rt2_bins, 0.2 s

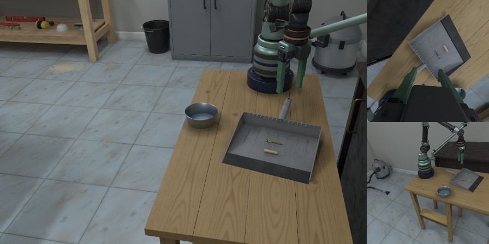R 219 284 922, 0 0 -100, 99 -14 0, 56. Camera 961 906 1427, -44 -71 -55, -84 55 -4

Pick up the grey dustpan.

0 123 123 120 128 128 173 76
